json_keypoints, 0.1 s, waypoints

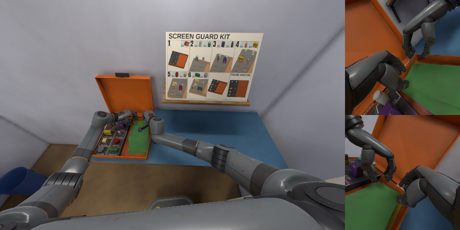R 627 136 79, 28 30 -91, 92 18 34, 26, tips 17 25 124, 25 68 125, 6 68 125, -14 68 121. L 639 221 67, 12 -29 -95, -73 62 -28, 26, tips 17 -26 124, 25 -68 124, 6 -68 124, -14 -68 121. Base. Head -5 50. Camera 127 -6 718, 64 -6 -77, -9 -100 0
{"right": {"points": [593.2, 99.4, 188.1, 605.1, 131.4, 70.7, 648.0, 139.7, 86.5], "thumb": [16.9, 25.1, 123.6], "index": [25.4, 68.2, 124.7], "middle": [5.6, 67.9, 124.5], "ring": [-14.5, 68.3, 121.0]}, "left": {"points": [623.9, 256.0, 180.9, 621.7, 235.5, 60.5, 655.3, 207.2, 73.4], "thumb": [17.0, -25.7, 123.5], "index": [25.4, -67.7, 124.5], "middle": [5.6, -68.2, 124.4], "ring": [-14.5, -67.9, 120.8]}, "base": [0.0, 0.0, 0.000], "head": [-0.087, 0.874]}

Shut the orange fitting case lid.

{"right": {"points": [590.5, 97.4, 210.9, 601.6, 129.6, 93.4, 645.3, 137.9, 109.3], "thumb": [17.0, 24.9, 123.6], "index": [25.4, 68.6, 124.7], "middle": [5.6, 68.1, 124.9], "ring": [-14.8, 67.6, 120.9]}, "left": {"points": [624.1, 256.2, 198.7, 622.1, 235.4, 78.4, 655.2, 207.5, 91.1], "thumb": [17.2, -26.6, 123.6], "index": [25.2, -67.8, 124.5], "middle": [5.6, -68.5, 124.9], "ring": [-14.1, -68.0, 121.1]}, "base": [0.0, 0.0, -0.001], "head": [-0.085, 0.873]}
